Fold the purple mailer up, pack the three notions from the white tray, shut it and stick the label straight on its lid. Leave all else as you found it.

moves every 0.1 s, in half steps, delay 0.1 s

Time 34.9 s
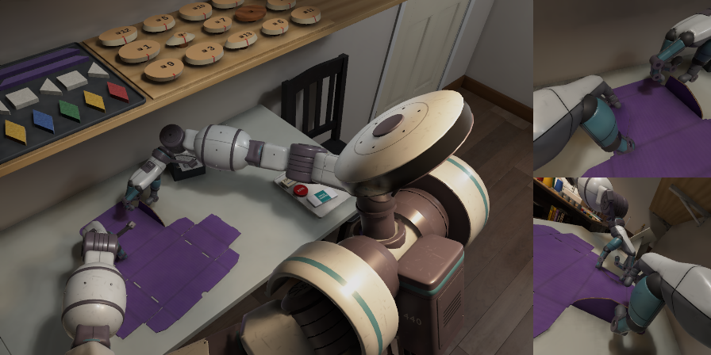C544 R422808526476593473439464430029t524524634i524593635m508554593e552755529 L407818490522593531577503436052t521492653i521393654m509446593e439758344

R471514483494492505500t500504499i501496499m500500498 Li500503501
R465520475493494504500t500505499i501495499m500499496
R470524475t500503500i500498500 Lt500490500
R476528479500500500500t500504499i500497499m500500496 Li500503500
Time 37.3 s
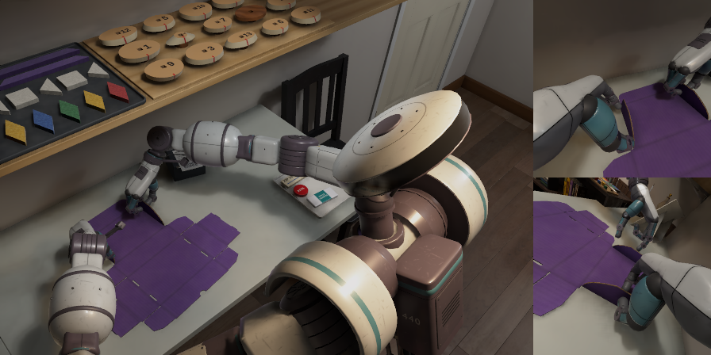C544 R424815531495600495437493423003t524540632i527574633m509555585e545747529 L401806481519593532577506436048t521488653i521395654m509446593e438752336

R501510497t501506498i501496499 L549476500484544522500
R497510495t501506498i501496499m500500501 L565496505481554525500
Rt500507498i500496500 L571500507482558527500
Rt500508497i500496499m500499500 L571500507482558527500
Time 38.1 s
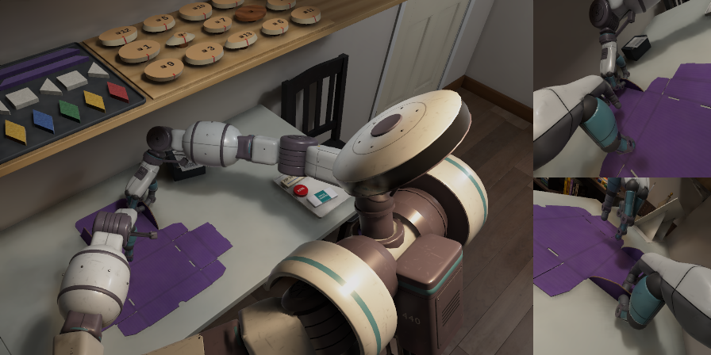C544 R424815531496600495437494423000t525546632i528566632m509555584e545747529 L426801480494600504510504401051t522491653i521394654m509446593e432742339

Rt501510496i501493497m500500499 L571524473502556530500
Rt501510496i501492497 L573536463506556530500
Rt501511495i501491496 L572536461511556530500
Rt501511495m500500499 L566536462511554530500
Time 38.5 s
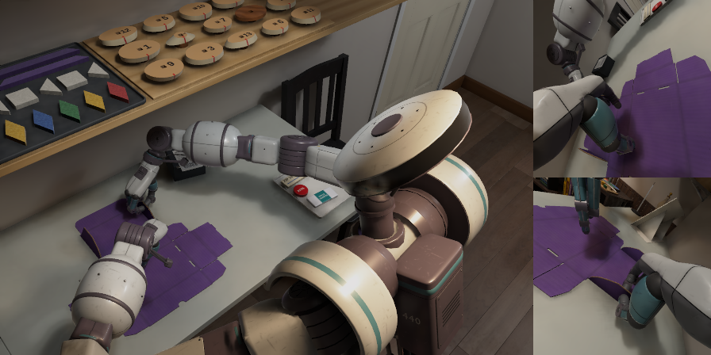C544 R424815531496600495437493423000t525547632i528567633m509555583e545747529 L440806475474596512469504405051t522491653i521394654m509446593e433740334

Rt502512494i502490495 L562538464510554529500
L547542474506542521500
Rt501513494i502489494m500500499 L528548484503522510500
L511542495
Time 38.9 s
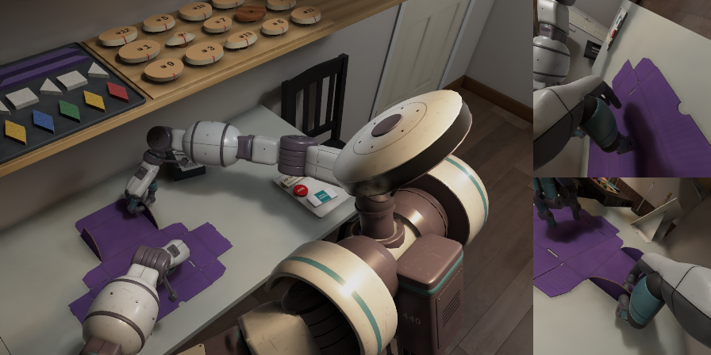C544 R424815531496600495437493423000t525547632i528567633m509555582e545747528 L452814469463588529439500421051t522491653i521394654m509446593e435739326

Rt502514493i503488494m500500499 L504532500e502506504
L501526502500500500500
Rt502515493i503487493m500501499 L498524501
L497526499
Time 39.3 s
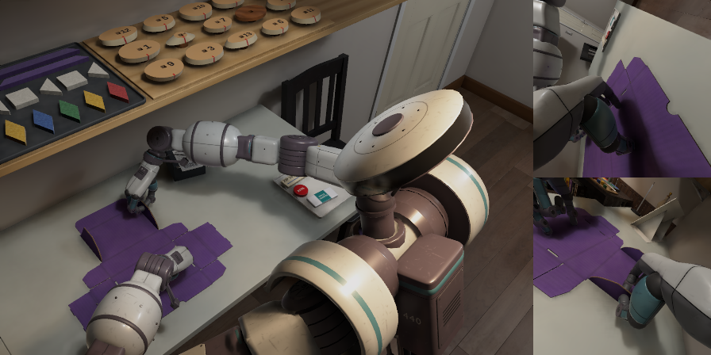C544 R424815531496600495437493423000t524547632i528566633m509555581e545747528 L453818469463588530438500422052t520492653i521394654m509446593e436741326

Rt502516492i503486492m500500498
Lt504498501
Rt502517491i503485491m500500499 Li502499501
Lt505497501
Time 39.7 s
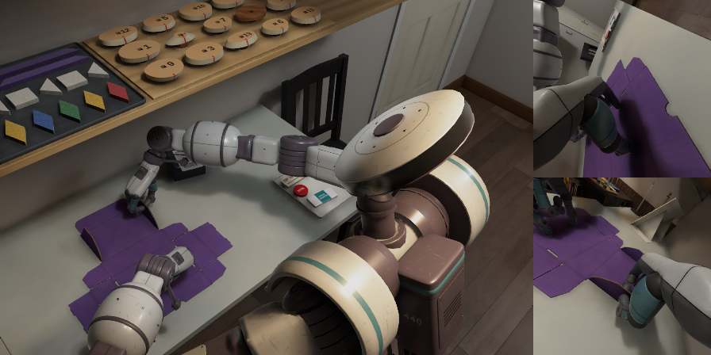C544 R424815531496600495436493423000t524547633i528567634m509555579e545747528 L453819468462588530438500422052t518492653i520394654m509446593e436742326

L494526501t506497501i503498501
L492530502t506497500
R498496492504498503500 L492532502t506498500
R498478483508498507500e532498529 Lt504496500i502502500m500500499
R504454473513496513500e554492545 Lt503492501i502506500m500500497
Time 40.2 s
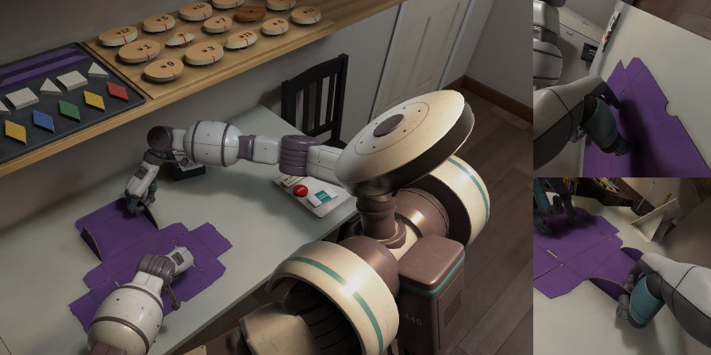C544 R424814530494600497436494423000t524547633i528567634m509556579e546747529 L453819468462588531438501422052t518492653i520394655m509446593e436742326

R514434466518496518500 Lm500501496
R522426460519498520500 Lt503493501i502503501m500500496
R530430453519498520500 L493532499t504494500i502501500m500500496
R536438448519496520500 Lt504495500m500500497
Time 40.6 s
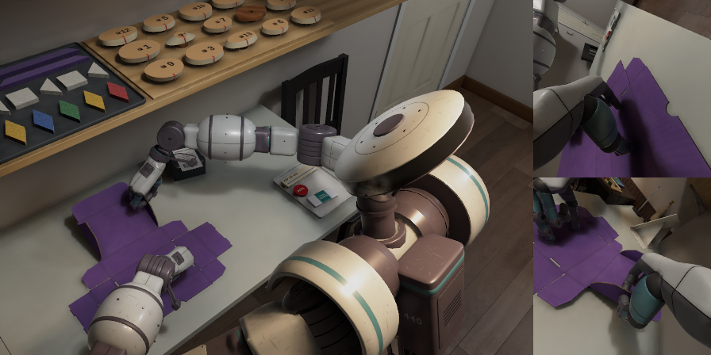C544 R428800525482598511437498423000t524547633i528566635m509556579e559745539 L453819469463587531438501422051t517492653i520396654m509446588e436742326

R540444442519496520500e569482539 Lt504496500i501500500m500499498
R546454436519498520500 Lt504497501m500499500
R551462432519498520500t505519489i503486489m500500501 Li501500501m500500502
R553476428518496518500 Lm500500503
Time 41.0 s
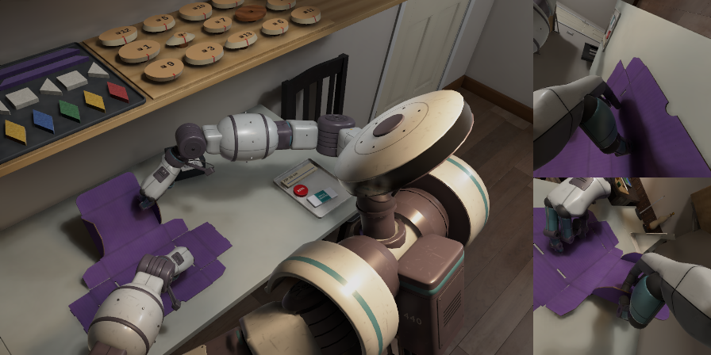C544 R437788514468591527437501422000t523546634i528565634m509556578e574741548 L453819469462587531438501421052t517492653i520395654m509445586e436742326

R554486426518496518500
R554498426521498519500 Li501499500m500500502
R554508426521498519500 Lt504498500
R555520427521496519500 Lm500500502
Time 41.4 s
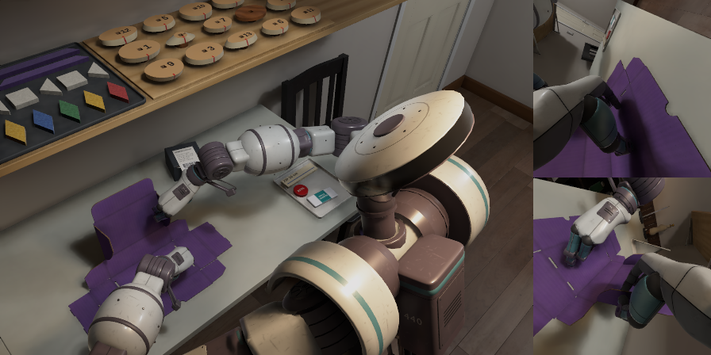C544 R449785501456580541437505423000t525546634i528565634m509556579e586744550 L453819469462587531438501421051t517492653i520395654m509446589e436742326

R553530431521498519500
R545536437518498518500
R533536450514498515500
R518528469509498509500e517530485
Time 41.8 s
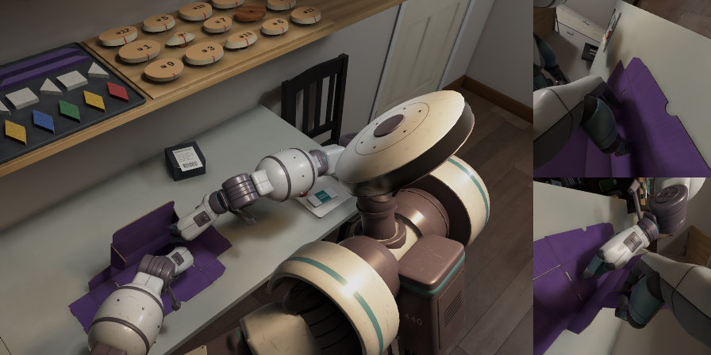C544 R460789488446567551436507423000t525546634i528565634m509557578e595756546 L453819469462587531438501421052t517492652i520395654m509446591e436742326

R504516485
R485502505496498496500
R469490522490498489500
R452482542483498484500
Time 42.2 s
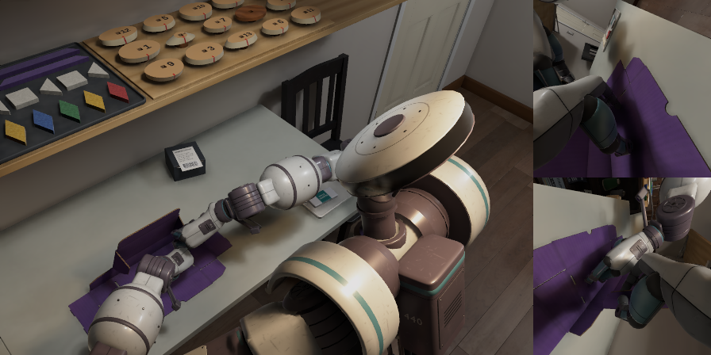C544 R461789487445565553436508424000t525545634i528565634m509557578e597759545 L453819469462587531438501421052t517492652i520395654m509446591e436742326

R439478557478496480500
R432482566476496479500t501519488i503487491m500499500
R430492569476498479500
R430504569476498479500
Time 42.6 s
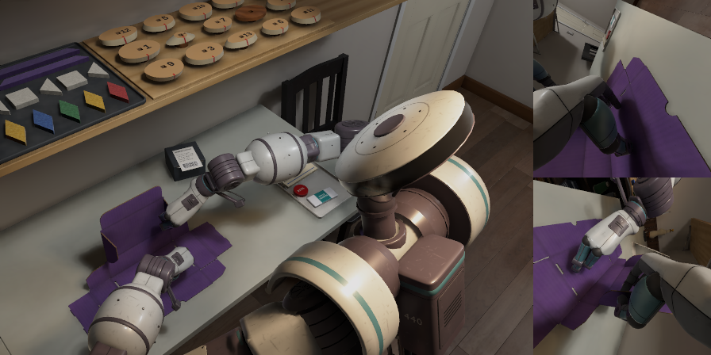C544 R451785498454579542437505422000t527545634i528564633m509556578e589747549 L453819469462587531438501421052t517492652i520395654m509446591e436742326

R430512569476498479500t500518490i502489494
R437518561479498481500t500508496i501495498
R447522549483500484500t500499500i499500500
R463524532487500488500i500501500
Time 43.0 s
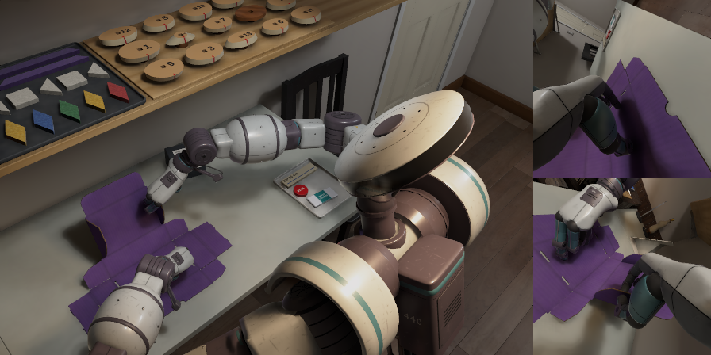C544 R439787511466590528438501422000t527545634i529564633m509556578e579739550 L453819469462587531438501421052t517492652i520395654m509446591e436742326

R475518522493498495500t500501500i500500499
R487512513496498497500t500501500
Rt500499500i499501500
R495504503t500495499i499505500
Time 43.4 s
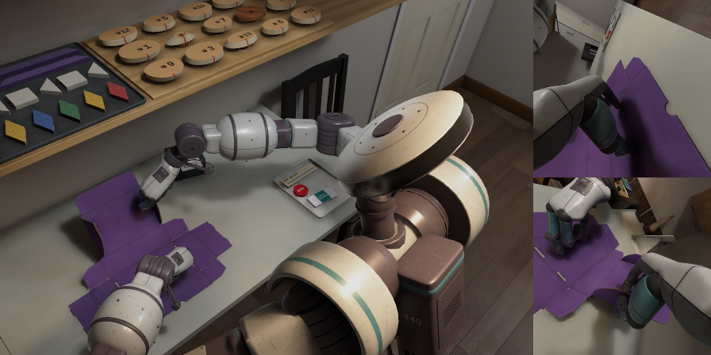C544 R436789515470593523439500421000t526544634i528565633m509555578e574740548 L453819469462587531438501421052t517492652i520394654m509446591e436742326

Rt499491499i498512501m500499506
Rt499490500i498514502m500498509
Rt498495500m500499511
Rm500500508
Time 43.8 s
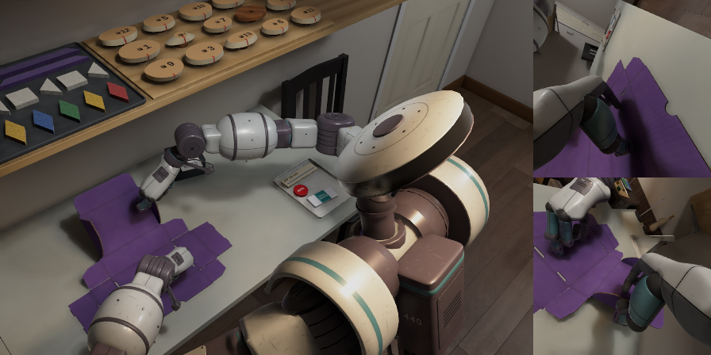C544 R436789515470593523439500421011t526534634i526578634m509554585e573740548 L453819469462587531438501421052t517492652i520394654m509446591e436742326

Ri500502500m500501505
R504504494498504501500t500498499i500504500m500501503
R518502482497510504500t500500499i500501500e524500508
R538498465496516506500t500497500i499504501
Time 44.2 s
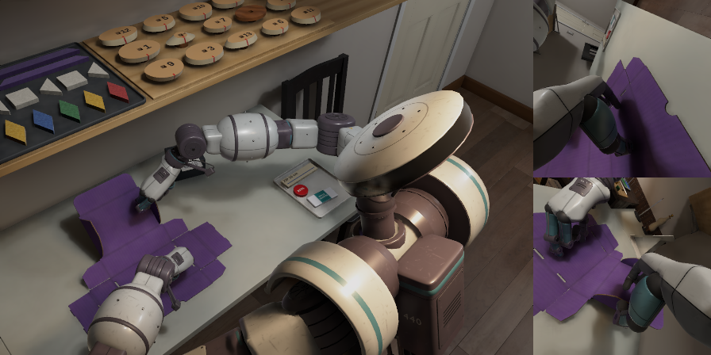C544 R436789513470592523437499422014t524534633i526583635m509554592e574740548 L453819469462587531438501421052t517492652i520394654m509446591e436742326

R554494451496522509500t500499500i500501500
R564496436494526510500t500495500i499504500
R569492432492530511500t500497500i500501500
R570492431490530512500t500496500i499503500
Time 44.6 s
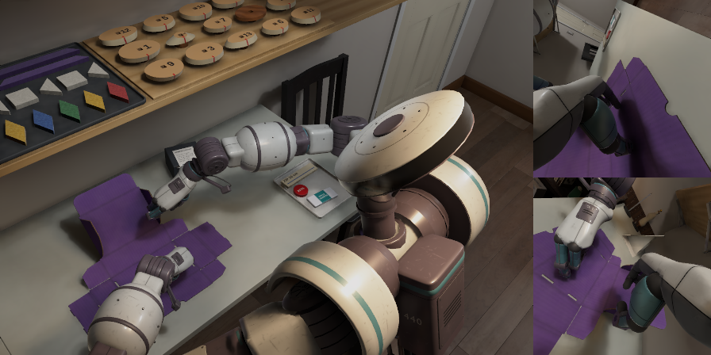C544 R449787502468591526425492434019t524531633i525586635m509555593e585743550 L453819469462587531438501421052t517492652i520395654m509446591e436742326

R570494431492530511500t500499500i500501500
R565500429493532513500t500496500i500504500
R560508427491534513500t500494503i499507503
R545518435489542514500t498492506i498508506e526594444
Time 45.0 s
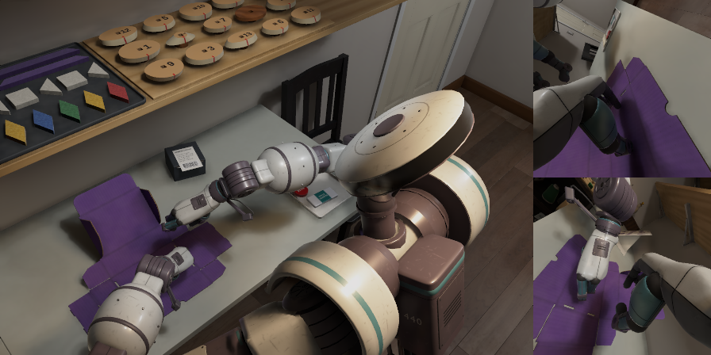C544 R464785487466590528413481454024t524527633i525589635m509555593e597756546 L453819469462587531438501421052t517492652i520395654m509446591e436742326

R528524445486552516500t498495505
R515534450482558518500t498497503
R509542451480560519500t500499502i500501501
R506544450483560520500t500499501e494616373
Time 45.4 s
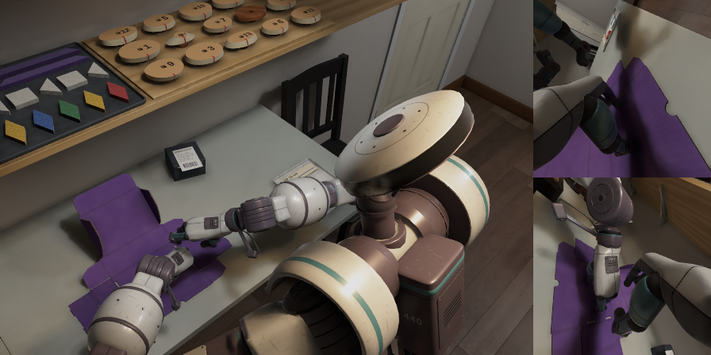C544 R470790475465589530406466491034t522520639i523596641m509555593e601778531 L453819469462587531438501421052t517492652i520395654m509446591e436742326

R505546448485560519500t501500501e489606367
R506552445484560517500e487596359
R506558441483558515500i501494500e487586354
R505564439482556513500i502487500e486570352
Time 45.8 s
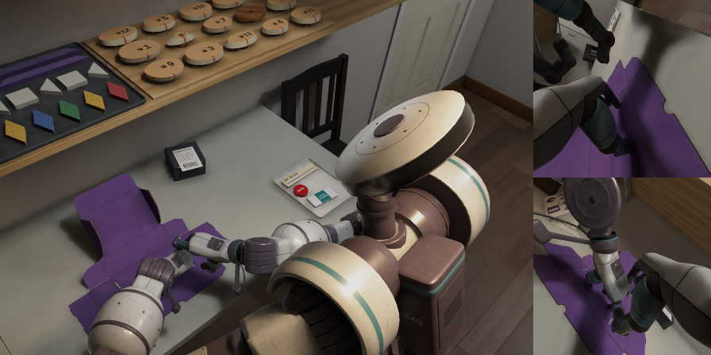C544 R473796465464587533420453537041t523520640i521610641m509555593e601800504 L453819468461586534438503422051t514491652i520392654m509446591e437742324

R503570440482556509500i503479500e483558356
R502564454487538502500i504469500
R500554473492516493500i506458499
Ri507449498
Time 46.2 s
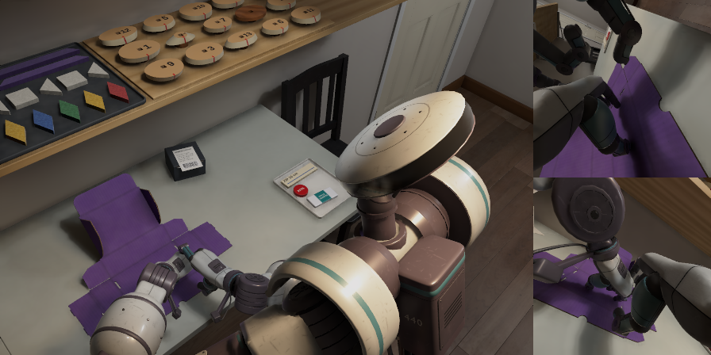C544 R474801456464585537445448565051t523520640i519629639m509555593e598812478 L453820468458583538437504422052t512490652i519391654m509446591e438743322

Ri508443495
R499544494495496485500i508439493
R498530492i509439492
R498510492i509440492
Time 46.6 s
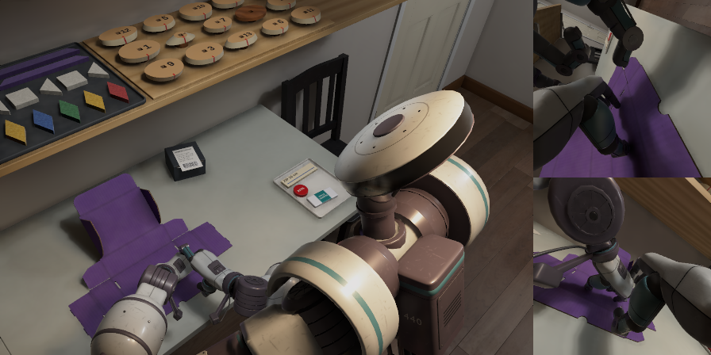C544 R474801457464585539445447565049t523520640i520626639m509555593e597812477 L454820468460583539437506422053t509492651i520392654m509446591e439744321

R507496501
R521494514i508446491e508496516
R537508533e533494535 L497520517476494488500
R539504559i498507503e549488549 L513522521478488488500
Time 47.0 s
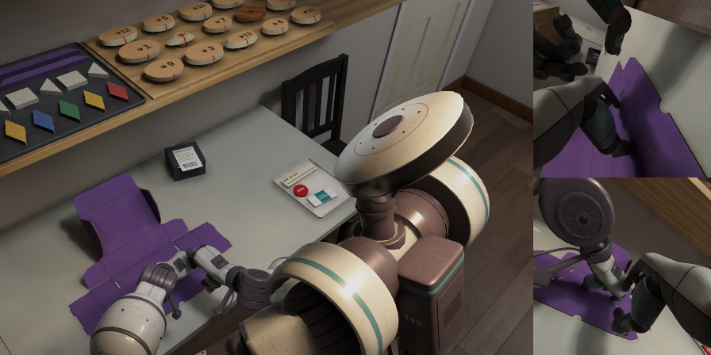C544 R478797458467587536443451566022t523520640i528571633m509555593e597812477 L454819468460584537436504423053t512492652i520392654m509446591e438743322

R549510565497496495500i496523509e570484554 L525526523485486492500
R556516562498492496500i496525508e585480558 L533528521488486495500
R559522551499488498500t499499500e597474563 L539530520491488496500
R559528542500482500500i499507501e604466569 L539530519492488497500t506497501
